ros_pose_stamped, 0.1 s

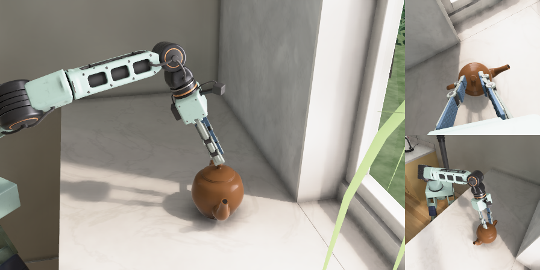R 633 378 180, 36 22 -91, 53 -85 1, 36. Camera 1169 -593 809, -45 76 -46, 85 52 2
pose: {position: {x: 0.6329, y: 0.3776, z: 0.1796}, orientation: {x: -0.937, y: -0.273, z: -0.211, w: 0.056}}
gripper: {position: 0.0362}

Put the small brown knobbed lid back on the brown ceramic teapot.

pose: {position: {x: 0.6216, y: 0.3704, z: 0.2186}, orientation: {x: -0.937, y: -0.273, z: -0.211, w: 0.055}}
gripper: {position: 0.0703}
